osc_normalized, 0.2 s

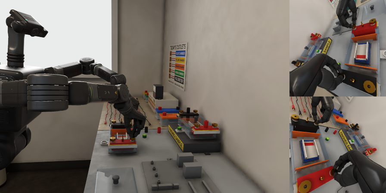R 533 -116 97, 0 0 -100, 76 65 0, 5, tips 13 37 123, 23 58 125, 6 57 123, -9 40 59, -21 40 54. L 534 131 96, 0 1 -100, -67 74 1, 3, tips 16 -37 123, 23 -56 124, 6 -55 123, -10 -40 60, -21 -41 54. Base. Camera 452 -1005 442, 14 97 -19, 99 -14 3

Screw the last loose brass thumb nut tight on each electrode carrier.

[0.005, 0.004, 0.001, 0.002, 0.001, -0.407, 0.85, 0.000, -0.019, 0.000, 0.006, 0.006, 0.001, 0.000, 0.009, 0.002, -0.006, 0.012, 0.005, 0.000, 0.000, 0.000, 0.004, -0.005, 0.006, -0.003, 0.007, -0.412, 0.88, -0.002, 0.023, 0.005, 0.002, -0.016, 0.005, -0.001, -0.013, 0.001, 0.000, -0.006, -0.002, 0.000, 0.000, 0.000, 0.000, 0.000, 0.000]
